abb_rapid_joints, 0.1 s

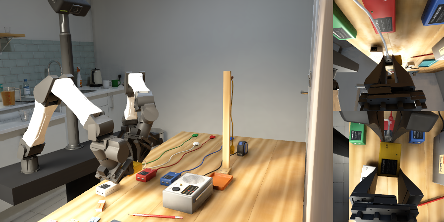R joints 3 34 93 56 57 89, 440 -148 90, -7 54 -84, 100 7 -4, 49. L joints 40 44 67 45 63 -41, 427 -70 88, -1 -57 -82, 100 5 -5, 19. Camera 1178 -930 503, -57 80 -18, 82 57 -2
T_ROB_R: MoveAbsJ [3.3,33.5,93.1,56.1,56.9,89.4], vmax, fine, tool0;
T_ROB_R: g_MoveTo 49.4;
T_ROB_L: MoveAbsJ [39.7,43.6,67.4,45.3,63.5,-40.8], vmax, fine, tool0;
T_ROB_L: g_MoveTo 18.9;

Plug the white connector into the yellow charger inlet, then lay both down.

T_ROB_R: g_MoveTo 39.4;
T_ROB_L: MoveAbsJ [39.7,43.6,67.3,45.3,63.5,-40.5], vmax, fine, tool0;
T_ROB_L: g_MoveTo 8.8;
